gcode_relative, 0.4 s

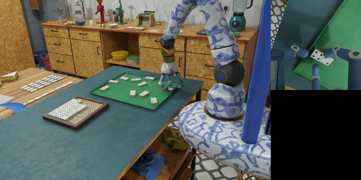R 368 -153 22, -9 -3 -100, 99 7 -9, 39, tips 0 -28 133, 23 14 133, -24 13 133. Base. Camera -110 892 546, 51 -75 -42, -84 -54 -5

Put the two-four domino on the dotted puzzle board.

G91 G1 X0.6 Y0.0 Z-9.1 A0.0 B0.0 C0.0 S27.0
M100 (thumb) 0.0 6.2 0.1
M100 (index) -3.9 -2.9 0.0
M100 (middle) 4.7 -2.2 0.7
